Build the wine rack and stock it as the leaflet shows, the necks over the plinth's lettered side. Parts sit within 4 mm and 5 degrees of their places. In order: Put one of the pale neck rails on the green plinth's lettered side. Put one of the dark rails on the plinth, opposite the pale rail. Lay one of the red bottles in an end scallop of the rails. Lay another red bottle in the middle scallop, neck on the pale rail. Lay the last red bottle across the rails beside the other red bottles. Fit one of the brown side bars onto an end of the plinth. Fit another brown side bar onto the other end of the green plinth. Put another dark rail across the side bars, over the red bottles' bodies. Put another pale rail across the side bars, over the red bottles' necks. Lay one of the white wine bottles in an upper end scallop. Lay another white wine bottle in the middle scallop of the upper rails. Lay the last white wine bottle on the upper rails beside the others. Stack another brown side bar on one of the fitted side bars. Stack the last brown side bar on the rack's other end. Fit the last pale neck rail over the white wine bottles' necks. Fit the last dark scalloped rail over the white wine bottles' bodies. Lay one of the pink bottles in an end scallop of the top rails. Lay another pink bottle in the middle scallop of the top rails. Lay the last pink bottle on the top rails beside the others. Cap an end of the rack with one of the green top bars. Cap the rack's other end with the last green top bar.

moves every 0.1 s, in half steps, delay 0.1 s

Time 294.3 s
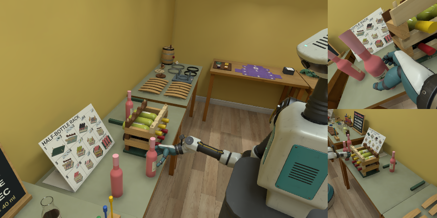C529 R502702467434542438432500573077t515501624i521592625m504593626r488593621l472595607e615668432

hold
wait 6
Rt500505500i500495500m500495500r500495500l500498501
hold
Rt500505500i500495500r500495500l500497501
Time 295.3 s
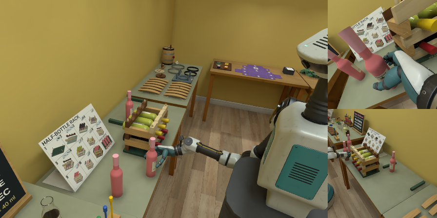C529 R501703466434542438432500573077t515501624i521592625m504593626r488593621l472595607e614669431

Rt500504500i500495500m500495500r500495500l500496501
Rt500504500i500495500m500495500r500495500
Rt500504500i500495500m500495500r500495500l500493501
Rt500504500i500495500m500495500r500495500l500493500
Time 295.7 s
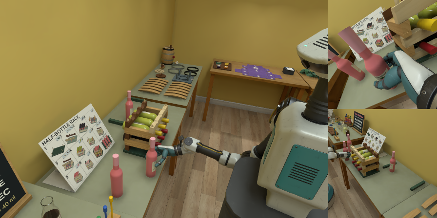C529 R501703466434542438432500573064t515507624i521585625m504586626r488586621l473590609e614669431

Rt500504500i500495500m500495500r500495500l500494500
Rt500504500i499500500m500499500r500495500l500495500
R501498497t500504500i500501500r500495500l500494500
Rt500512499i500494499m500496499r500496500l500496500
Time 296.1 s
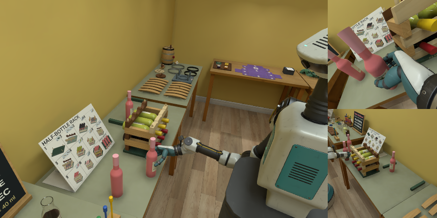C529 R501703466434542438432500573055t515511624i521581626m504581626r488579621l473581609e614668431

Rt501524496i500486498m500492498
Rt502535492i499481497m500489498r500495499
Ri499483497
Rt502535491i499481497m500488498l500497500
